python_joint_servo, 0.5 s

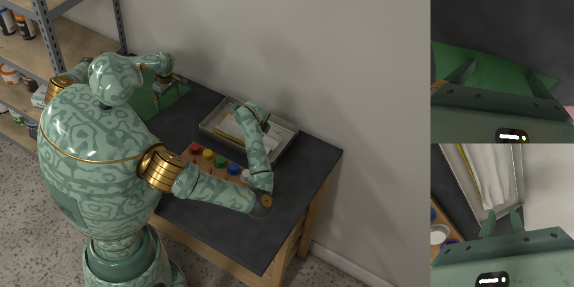R joints 54 46 -38 119 80 -110 -14, 551 -244 147, 57 8 -82, 81 11 57, 30. L joints 66 41 -65 92 103 -114 -1, 518 238 14, 0 0 -100, -99 -11 0, 110. Torso joints 289. Base. Camera -454 -910 1413, 50 44 -75, 67 -74 0
right.servo_j([0.937, 0.809, -0.662, 2.073, 1.405, -1.915, -0.252])
right.gripper.move(0.030)
left.servo_j([1.154, 0.710, -1.127, 1.611, 1.803, -1.987, -0.011])
left.gripper.move(0.110)
torso.move(0.289)
base.move(0.000, 0.000, 0.000)

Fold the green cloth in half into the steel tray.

right.servo_j([0.936, 0.809, -0.661, 2.072, 1.405, -1.913, -0.254])
left.servo_j([1.199, 0.554, -1.182, 1.545, 1.800, -2.006, 0.088])
